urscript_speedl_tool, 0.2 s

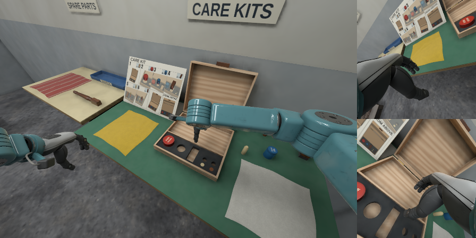R 94 426 371, 0 100 0, 49 0 87, 67, tips 16 6 124, 23 87 126, 6 88 125. L -351 401 244, 0 100 0, 0 0 -100, 61, tips 15 -9 124, 24 -85 125, 6 -85 125. Base. Head 0 43. Camera 1335, 0 68 74, 100 0 0

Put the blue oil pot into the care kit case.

speedl(in_tool([-0.223, 0.089, 0.000, 0.00, 0.00, 0.00]), a=5) # right
rq_move(77) # right
set_thumb([0.000, 0.000, 0.000]) # right
set_index([0.000, 0.000, 0.000]) # right
set_middle([0.000, 0.000, 0.000]) # right
speedl(in_tool([0.000, 0.000, 0.000, 0.00, 0.00, 0.00]), a=5) # left
rq_move(91) # left
set_thumb([0.000, 0.000, 0.000]) # left
set_index([0.000, 0.000, 0.000]) # left
set_middle([0.000, 0.000, 0.000]) # left
set_base([0.000, 0.000, 0.00])
set_head([0.00, 0.00])
